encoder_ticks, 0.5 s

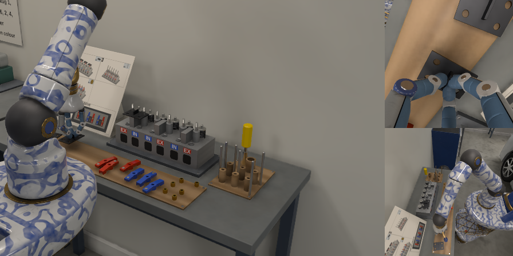R joints -5 43 40 109 -40 43 67, 418 257 46, 0 0 -100, 100 2 0, 0, tips 0 -11 146, 5 4 145, -5 3 145. Torso joints 554. Base. Camera -567 -798 737, 78 46 -43, 52 -85 4
1995,2534,2501,3294,1592,2534,2805,0,0,-11,146,5,4,145,-5,3,145,554,0,0,2048

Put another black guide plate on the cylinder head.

2280,2475,2682,3275,1618,2679,2272,16,0,9,134,-17,-10,126,17,-9,127,553,0,0,2048
